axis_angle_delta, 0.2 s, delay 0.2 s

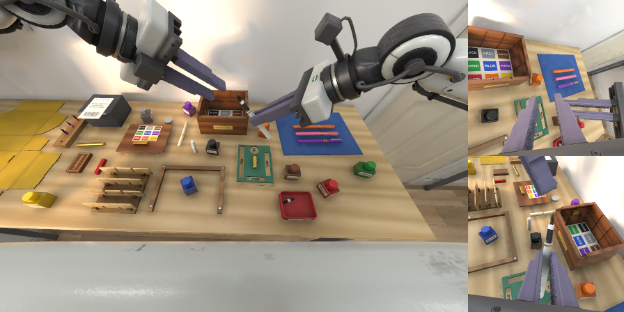R 441 -58 181, 30 64 -71, 90 -43 0, 12. L 468 45 242, 31 -67 -67, -12 -73 67, 29. Base. Head 0 56. Camera 141 1 454, 56 0 -83, 0 -100 0

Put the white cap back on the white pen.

right position: 0.0 -0.1 0.0; gripper: 0.0
left position: 0.0 4.9 -5.9; rotation: 0.43 0.54 0.72 37.4
base: 0.0 0.0 0.0
head: -0.1 0.0
